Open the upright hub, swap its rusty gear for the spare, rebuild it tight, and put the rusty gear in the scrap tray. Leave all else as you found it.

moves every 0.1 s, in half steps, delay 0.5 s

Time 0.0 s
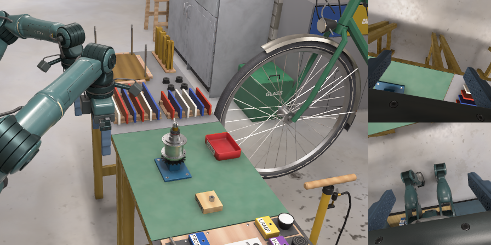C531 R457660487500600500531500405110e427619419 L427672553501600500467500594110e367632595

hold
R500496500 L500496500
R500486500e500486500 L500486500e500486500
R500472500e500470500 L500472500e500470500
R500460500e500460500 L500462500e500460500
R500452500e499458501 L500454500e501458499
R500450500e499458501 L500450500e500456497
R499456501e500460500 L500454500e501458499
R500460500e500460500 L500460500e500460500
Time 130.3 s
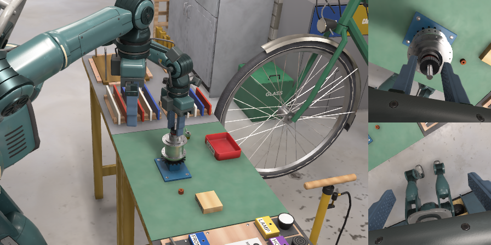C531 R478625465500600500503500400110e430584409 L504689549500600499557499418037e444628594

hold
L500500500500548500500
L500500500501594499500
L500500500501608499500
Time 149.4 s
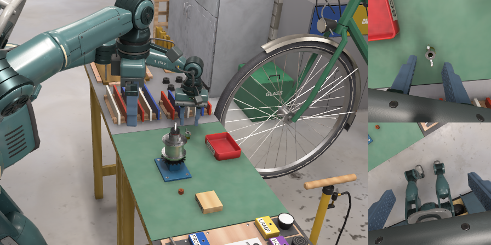C531 R478625465500600500503500400110e430584409 L517712596500600500400500499039e443647599

L500512500
L499524501500502500500
L499532501
L497534500
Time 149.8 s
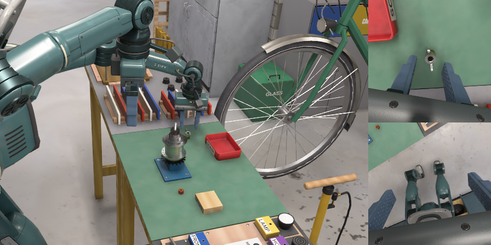C531 R478625465500600500503500400110e430584409 L517714596500600500400500497039e443648599

L500532500
L500526500
L501516499
hold
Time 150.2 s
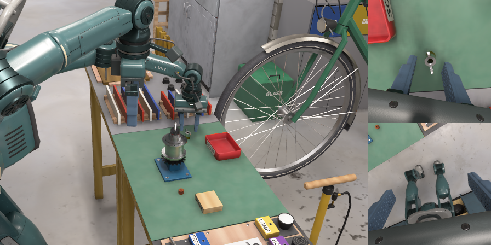C531 R478625465500600500503500400110e430584409 L517717596500600500400500498039e443649599

L500500500
L499500501500500500469
hold
hold
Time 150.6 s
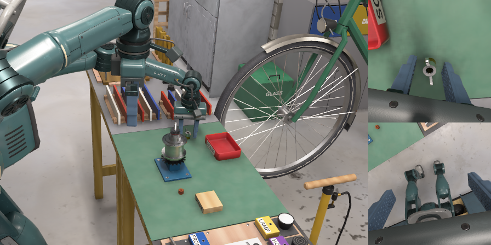C531 R478625465500600500503500400110e430584409 L516724596500600500400500498039e443652598

hold
hold
hold
hold
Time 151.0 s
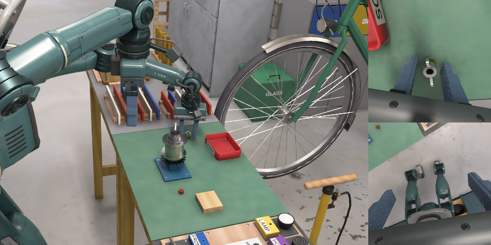C531 R478625465500600500503500400110e430584409 L517724596500600500400500498031e443652598

hold
L500484500
L500468500
L501444499e493464507
L500424497e493458507
L499404496
